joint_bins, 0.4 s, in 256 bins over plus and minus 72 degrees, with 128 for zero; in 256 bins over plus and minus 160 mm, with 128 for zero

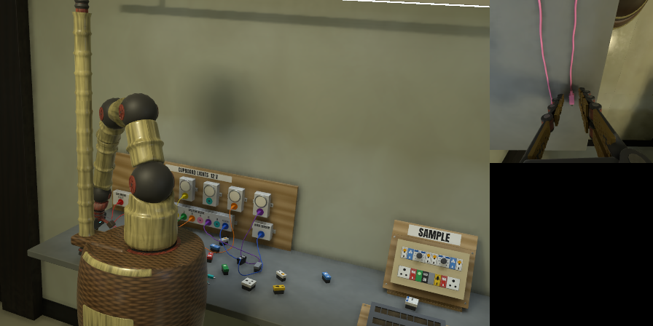R joints -53 32 59 65 34 16 -74, 358 508 36, -2 23 -97, -100 -8 0, 33. Torso joints 433. Base. Camera -1086 -675 968, 91 32 -27, 35 -93 8

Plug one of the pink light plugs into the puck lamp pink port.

128 130 130 125 130 127 125 44 128 128 128 128
